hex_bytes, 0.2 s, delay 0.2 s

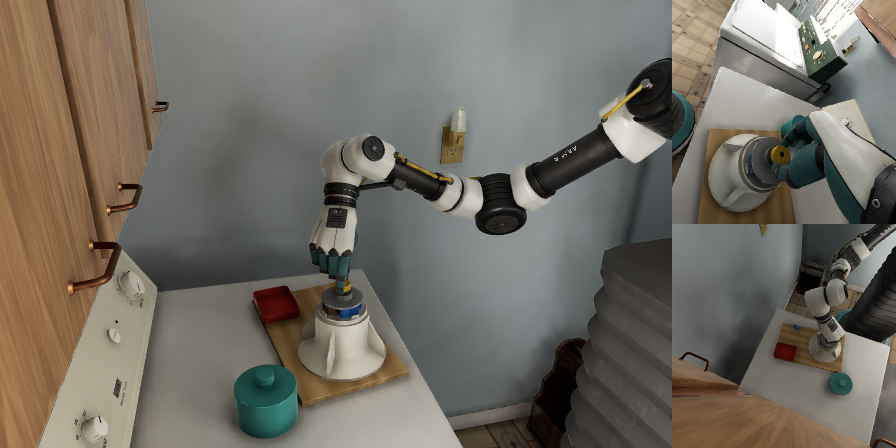R 10 468 796, 0 100 0, -19 0 -98, 13, tips 15 28 124, 15 67 125, 6 45 63, -10 42 56, -22 42 51. Base. Camera 634, 0 40 91, 100 0 0

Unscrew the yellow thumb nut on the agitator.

8088047FD7F480378DFFF800800800800800800800800800800800800800800800800800800
